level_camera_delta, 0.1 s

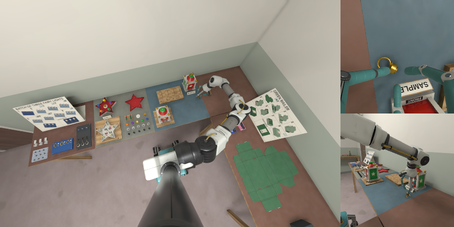R 302 1090 639, -29 95 9, -91 -30 29, 32, tips 0 -22 200, 19 11 199, -19 11 199. Base. Camera 1141, -1 93 36, 100 1 0

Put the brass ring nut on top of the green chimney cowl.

R500528499500500499501t500499500i500500500m500501500
